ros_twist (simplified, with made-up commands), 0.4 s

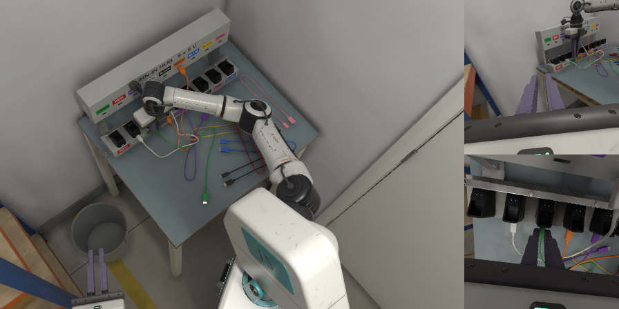R 536 -423 851, 5 -4 -100, -48 -88 1, 12. L 495 43 967, 51 -84 -17, -86 -51 -4, 16. Base. Camera 185 185 2254, 5 -40 -91, -93 -35 10

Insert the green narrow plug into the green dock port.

right_twist: {linear: {x: 0.012, y: -0.007, z: 0.000}, angular: {x: -0.01, y: -0.03, z: -0.01}}
right_gripper: {position: 0.000}
left_twist: {linear: {x: 0.000, y: 0.000, z: 0.000}, angular: {x: 0.00, y: 0.00, z: 0.00}}
left_gripper: {position: 0.016}
cmd_vel: {linear: {x: 0.000, y: 0.000}, angular: {z: 0.000}}
